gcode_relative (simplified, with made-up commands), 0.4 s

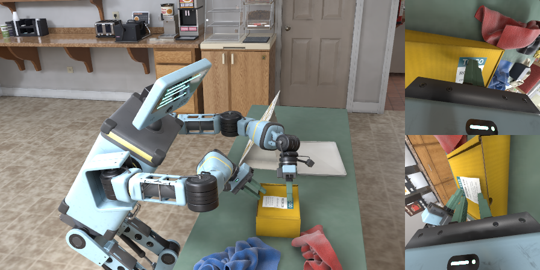R 555 -55 120, 79 -1 -61, -61 0 -79, 24. L 665 -42 98, 6 -52 -85, 1 -85 53, 0. Base. Camera 608 -1392 952, -18 90 -40, 98 17 -5

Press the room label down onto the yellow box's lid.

T1 G91 G1 X5.1 Y0.0 Z13.4 A0.2 B0.4 C0.1 S0.1
